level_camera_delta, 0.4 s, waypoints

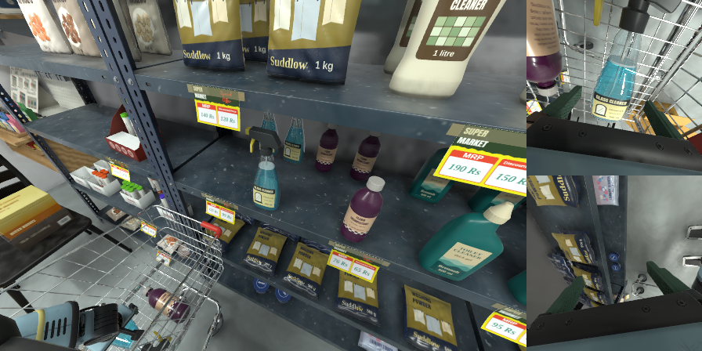R 358 721 35, -11 85 52, -24 48 -84, 110. L -479 815 182, -29 95 14, -40 1 -92, 110. Base. Head 10 39. Camera 1370, 0 63 78, 100 0 0

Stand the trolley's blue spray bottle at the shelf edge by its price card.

R500500500 L491528505500500500500 B500500500
